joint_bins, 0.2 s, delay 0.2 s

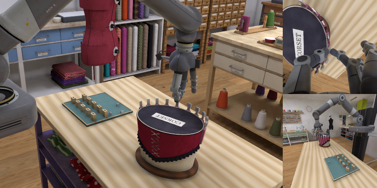R joints 21 42 4 80 -24 70 -56, 658 -205 1011, -5 -2 -100, 93 37 -5, 2, tips 0 -15 175, 30 95 176, 0 10 178, -30 98 176. Torso joints 820. Base. Camera -201 -898 1520, 63 65 -42, 73 -68 4

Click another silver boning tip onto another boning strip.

128 129 128 129 129 126 128 0 128 128 128 128 128 128 128 128 128 128 128 128 128 128 128 128
